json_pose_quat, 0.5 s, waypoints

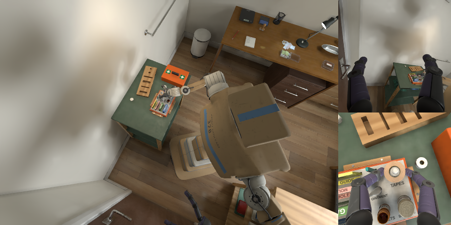R 269 -530 847, 37 -45 -81, -78 -63 0, 42, tips 0 -29 146, 0 29 146. L 358 258 1345, 65 -75 -7, -68 -63 37, 126, tips 0 75 146, 0 -74 147. Base. Camera 386 102 2075, -11 -34 -94, -98 21 4
{"right": {"position": [0.269, -0.530, 0.847], "rotation": [0.133, 0.859, -0.410, 0.276], "gripper": 0.042, "thumb": [0.000, -0.029, 0.146], "index": [0.000, 0.029, 0.146]}, "left": {"position": [0.358, 0.258, 1.345], "rotation": [0.394, 0.710, -0.173, 0.557], "gripper": 0.126, "thumb": [0.000, 0.075, 0.146], "index": [0.000, -0.074, 0.147]}, "base": [0.000, 0.000, 0.000]}

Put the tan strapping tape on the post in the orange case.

{"right": {"position": [0.269, -0.530, 0.854], "gripper": 0.055, "thumb": [0.000, -0.036, 0.146], "index": [0.000, 0.036, 0.147]}, "left": {"position": [0.358, 0.257, 1.345]}}
